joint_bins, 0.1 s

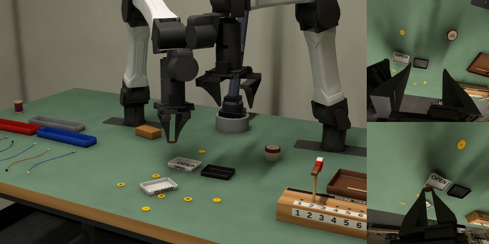R joints 43 18 95 56 93 12, 318 -61 67, 17 9 -98, -51 86 -1, 16. L joints 42 15 79 87 92 41, 265 83 158, 1 4 -100, 3 100 5, 75. Camera 1360 395 467, -88 -36 -30, -38 93 0

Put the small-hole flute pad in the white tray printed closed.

123 143 105 132 125 113 51 125 128 128 127 127 128 255
